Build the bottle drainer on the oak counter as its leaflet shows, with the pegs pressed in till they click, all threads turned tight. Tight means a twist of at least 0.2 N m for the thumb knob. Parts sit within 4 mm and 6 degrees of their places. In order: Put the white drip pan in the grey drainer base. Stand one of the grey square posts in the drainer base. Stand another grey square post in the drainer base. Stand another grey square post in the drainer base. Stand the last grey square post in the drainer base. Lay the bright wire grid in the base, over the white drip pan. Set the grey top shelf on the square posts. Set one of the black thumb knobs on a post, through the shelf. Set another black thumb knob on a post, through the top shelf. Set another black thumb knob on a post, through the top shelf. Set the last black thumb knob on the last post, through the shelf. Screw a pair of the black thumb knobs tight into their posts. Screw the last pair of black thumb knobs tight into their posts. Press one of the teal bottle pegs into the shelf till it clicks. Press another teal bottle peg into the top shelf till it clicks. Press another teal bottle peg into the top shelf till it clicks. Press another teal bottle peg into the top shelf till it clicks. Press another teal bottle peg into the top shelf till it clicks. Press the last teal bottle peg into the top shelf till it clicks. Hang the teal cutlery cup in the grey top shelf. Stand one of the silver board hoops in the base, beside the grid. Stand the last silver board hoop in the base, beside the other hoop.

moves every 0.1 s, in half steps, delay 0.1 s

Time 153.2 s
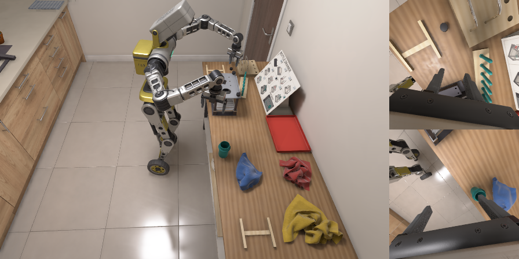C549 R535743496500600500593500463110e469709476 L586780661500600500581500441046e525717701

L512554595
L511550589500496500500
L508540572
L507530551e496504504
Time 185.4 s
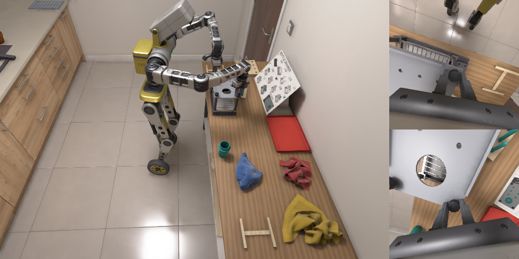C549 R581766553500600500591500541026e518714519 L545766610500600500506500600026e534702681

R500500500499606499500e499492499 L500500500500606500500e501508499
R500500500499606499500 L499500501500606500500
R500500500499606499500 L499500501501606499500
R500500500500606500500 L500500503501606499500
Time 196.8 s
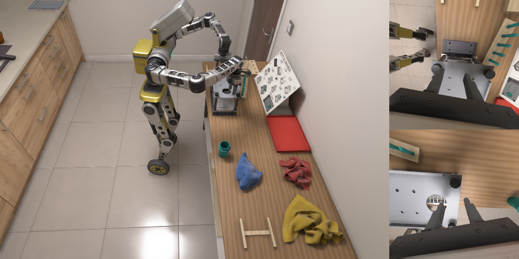C549 R569758553501600500541500409046e513708509 L557758610500600500600500498046e535702679

R469496501500398500500 L531496502500396500500
R467498499500398500500 L530496501500396500500
R469498498500398500500 L528498500500396500500
R472498498500398503500 L530498501500396500500e501488484
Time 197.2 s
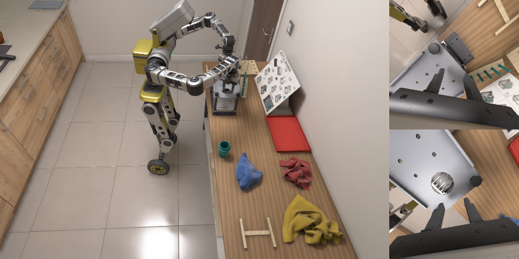C549 R561757553501600500596499471046e509709503 L565757610500600500566501575046e535701676

R472498500500398503500 L530498501501396499500e500484483
R472498500501398501500 L528496500501396499500e500488486
R470498499500398500500 L527498501500396500500e503494486
R472498498500398500500 L528498502500396500500e501492484
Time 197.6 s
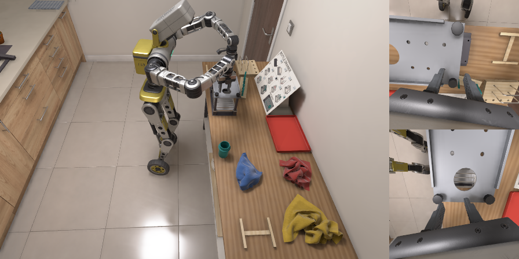C549 R556757553500600500593500536046e507710501 L570757610500600500504500600046e535698674

R475498500499398501500 L527498501500396500500e500490486
R477498500499398501500 L523496500500396500500e500490486
R482498499501396501500 L520498500500396500500e500490486
R484500499501396501500 L516500501500396500500e498490490
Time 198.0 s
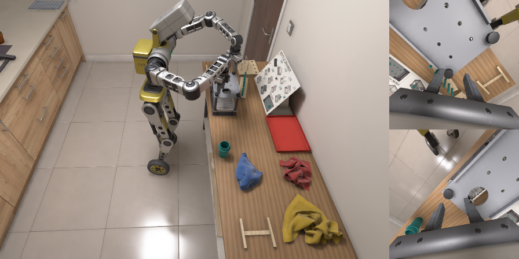C549 R551756553500600500543500590046e505710498 L575756611499600500433499574046e535696671

R486500500499398501500 L514498500500396497500e498490490
R486500500499398501500 L513498501501396499500e498490490
R487498499500398500500 L513498501500396500500e498490487
R487498499500404500500 L513500498500402500500e497490489
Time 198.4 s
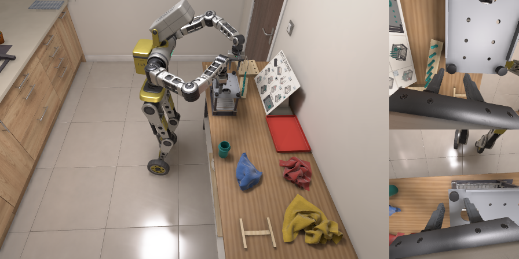C549 R547756552500600500459500591046e504712496 L579756611500600500400500496046e535694667

R492500500500440500500 L507500498500438500500
R497500500500478500500 L503500500500478500500
L501500501
hold
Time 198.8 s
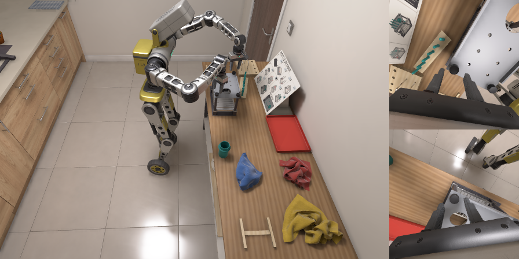C549 R546756552500600500436500577046e503712496 L580756611499600500405500469046e535693666

R500504500500500500490 L500504500500500500491
R500520500 L500520500
R500538500 L500538500
R500542500 L500542500
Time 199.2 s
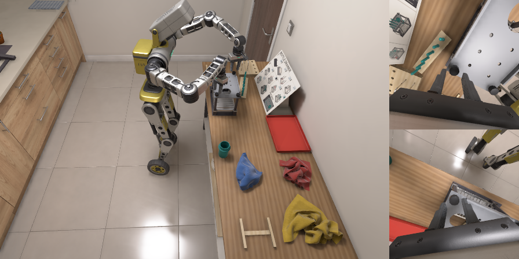C549 R546759552500600500436500577036e503713495 L580759611499600500405500469037e535694666

R500536500 L500536500
R499520501 L500520500
R499506501
hold
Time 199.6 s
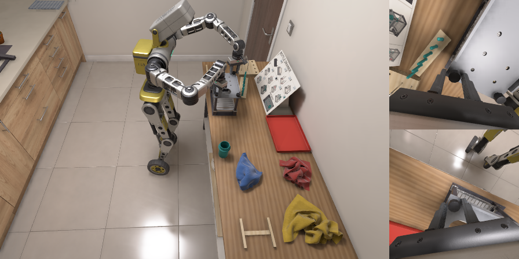C549 R546765553500600500436500577036e503717495 L580765611499600500405500469037e536697667

R500500500499500501464 L500500500499500499463
hold
hold
hold
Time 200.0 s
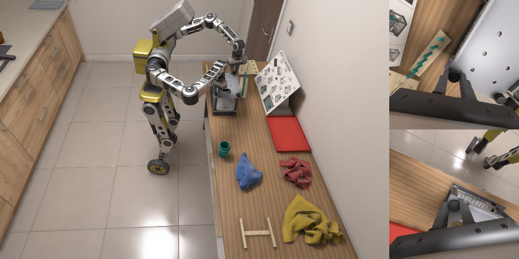C549 R546765553500600499436500577026e503717495 L580765611500600500405500469026e536697667

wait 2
R500500500501546499500 L500500500501546499500
R500500500501592499500 L500500500501592499500e501506501
R500500500500610500500e499494499 L501500501500610500500
R500500500500610500500 L503500500500610500500
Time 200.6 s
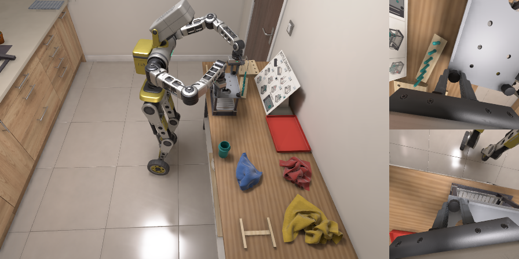C549 R546765553500600500464500593026e503717495 L580765611500600500400500501026e537698667

R500500500500610500500 L503500500500610500500
R500500500500610500500 L500500500500612500500e501510504
R500500500499610499500 L500500500500612500500
R500500500499610499500e497492497 L500500500500610500500
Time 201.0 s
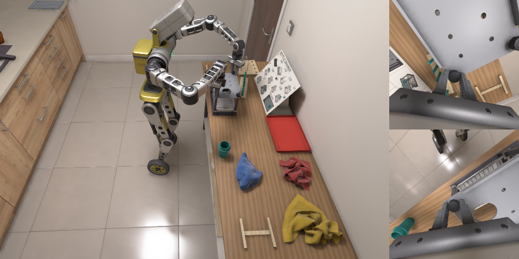C549 R546765553499600500553500585026e503716495 L580765611500600500441500581026e537702668

R501500499500612500500 L500500500500610500500
R501500499500612500500 L500500500499612499500e501508504
R500500500499610499500 L500500500500612500500
R500500500499610499500 L501500499500610500500
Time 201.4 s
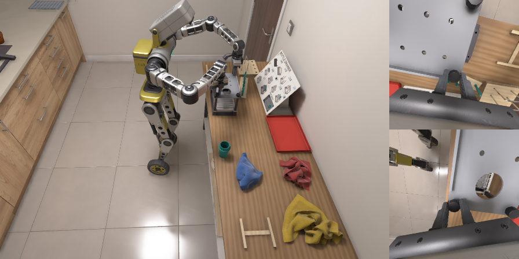C549 R546765553499600500596501529026e503715495 L580765611500600500509500600026e538703669

R500500500499610499500 L501500499500610500500e501508501
R500500500499610499500 L500500500500612500500
R500500500499610499500e497492497 L500500500500612500500
R501500499499612499500 L500500500500612500500
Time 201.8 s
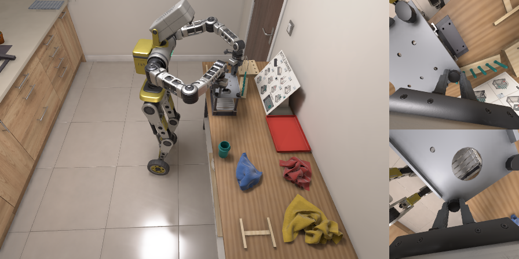C549 R546765553500600500587500451026e503714495 L580765611500600500579500562026e538706669

R501500499499612499500 L500500500500610500500e499506504
R500500500499610499500 L500500500500610500500
R500500500499610499500 L500500500500612500500e501502499
R500500500499610499500 L500500500500612500500
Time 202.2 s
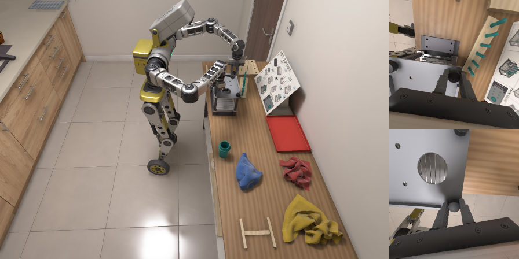C549 R546765553499600500523500403026e503713495 L580765611500600500599500484026e538707669

R501500499499610499500e499486501 L500500500500612500500
R501500499499612499500 L500500500500610500500e500506503
R500500500499612499500 L500500500500610500500
R500500500500610500500 L501500499500612500500
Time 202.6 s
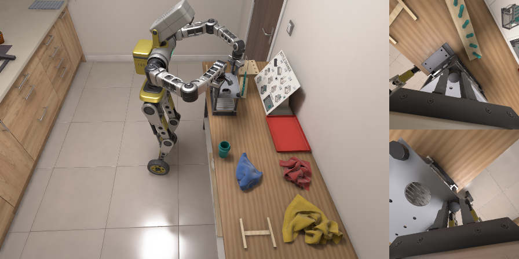C549 R546765553500600500444500417026e502711495 L580765611500600500555500417026e538709670

R500500500500610500500 L500500500500612500500e500502500
R500500500500610500500 L500500500500610500500
R500500500500610500500 L500500500500610500500
R500500500500604500510 L501500501500604500510
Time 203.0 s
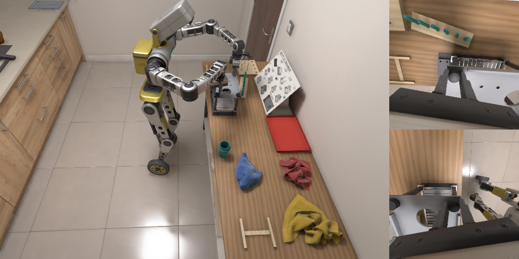C549 R546765553500600500400500494026e502710495 L580765611500600500467500406026e539710670

R500500500500566500508 L501500501500566500507e500498500
R500500500500524500500 L500500500500524500500
hold
R500500500500492500500 L499500499500494500500
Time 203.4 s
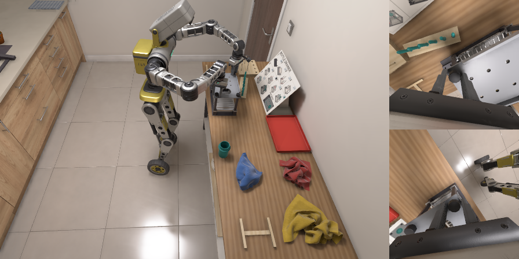C549 R546765552500600500406500533034e502710495 L580765611500600500433500426033e539710670

R500500500500456500500 L500500500500460500500
R500500500500418500500 L500500500500422500500
R500500500500400500500 L500500500500404500500
R500500500500396500500 L500500500500402500500e500492497
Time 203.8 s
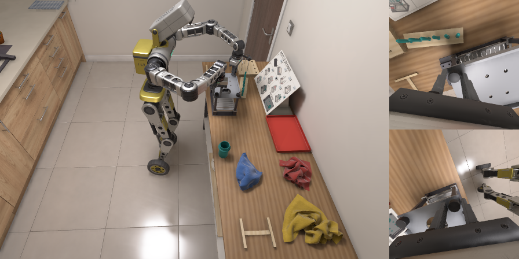C549 R546765553500600500400500502034e502710495 L580765611500600500457500410033e539710670

R500500500500394500500 L500500500500402500500
R500500500500394500500 L500500500500402500500
R500500500500396500500e500498500 L500500500500402500500e500492497
R500500500500396500500 L500500500500400500500
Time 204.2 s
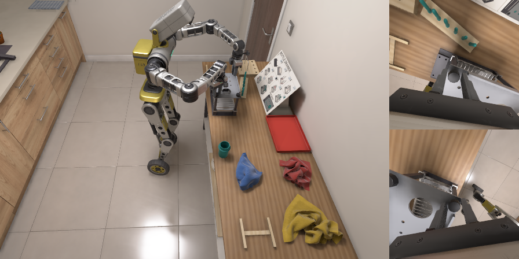C549 R546765553500600500427500431034e503712495 L580765611500600500528500404033e539709670

R500500500500396500500 L500498500500400500500
R500500500500396500500 L500500500500402500500e500492497
R500500500500396500500 L501500501500402500500
R500500500500396500500 L500500500500402500500
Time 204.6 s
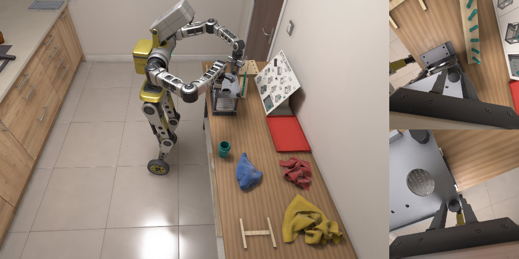C549 R546765553500600500495500400034e503712495 L580765611500600500585500448033e538708670

R500500500500394500500 L500500500500402500500
R500500500499394501500 L500500500500402500500e499490499
R500500500499396501500 L500500500500402500500
R500500500500396500500 L500500500500402500500
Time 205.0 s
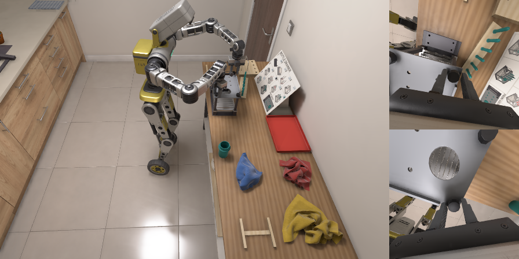C549 R546765553500600499574500433034e503714495 L580765611500600500596500527033e538706669

R500500500501396501500 L499500499500402500500e497492500
R500500500501396501500 L500500500500402500500
R500500500500396500500e499498499 L500500500500402500500
R500500500500394500500 L500500500500400500500
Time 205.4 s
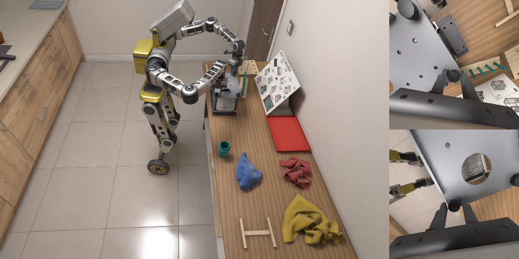C549 R546765553500600500600500503034e503715495 L580765611500600500554500584033e538705669

R500500500500394500500 L500500500500400500500e499488496
R500500500500396500500 L500500500500402500500
R500500500500396500500 L500500500500402500500
R500500500499396501500 L500500500500402500500e497488497
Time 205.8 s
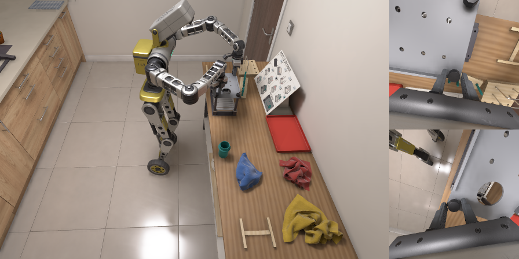C549 R546765553500600500576500566034e503715495 L580765611500600500493500600033e538703668

R500500500499396501500 L500500500500402500500
R500500500501396501500 L500500500500402500500
R500500500501394501500 L500500500500402500500e497488497
R500500500500402500500 L500500500500408500500
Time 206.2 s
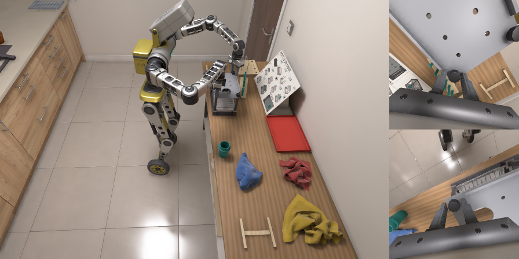C549 R546765553500600500508500600034e503716495 L580765611500600500428500570033e537701668

R500500500500438500500 L500500500499442499500
L500500500500478500500
hold
R500500500500500500466 L500500500500500500467
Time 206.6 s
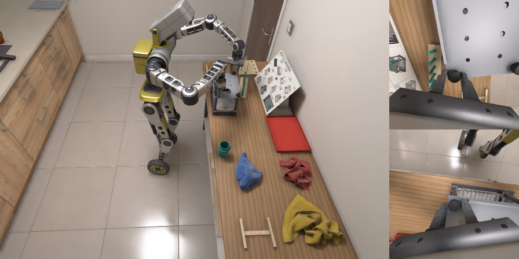C549 R546765553500600500462500592034e503717495 L580765611500600500405500532033e537700667

hold
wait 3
L500500500
hold
hold
